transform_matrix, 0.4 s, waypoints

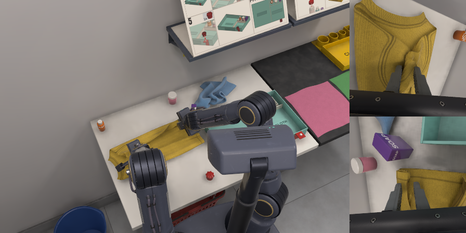R 554 -111 29, 60 -1 -80, -79 -13 -60, 22. L 492 135 35, 60 0 -80, 80 8 60, 22. Base. Camera -295 292 1274, 57 -24 -79, -42 -91 -2
right matrix: 0.101 -0.790 0.605 0.554 -0.991 -0.131 -0.006 -0.111 0.084 -0.599 -0.797 0.029; gripper: 0.022
left matrix: -0.063 0.795 0.603 0.492 0.997 0.081 -0.004 0.135 -0.052 0.601 -0.798 0.035; gripper: 0.022
base: 0.000 0.000 0.000

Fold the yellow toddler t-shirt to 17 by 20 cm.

right matrix: 0.110 -0.858 0.502 0.543 -0.992 -0.129 -0.004 -0.111 0.069 -0.497 -0.865 0.047; gripper: 0.030
left matrix: -0.069 0.863 0.500 0.481 0.997 0.082 -0.005 0.138 -0.046 0.498 -0.866 0.051; gripper: 0.030
base: 0.000 0.000 0.001
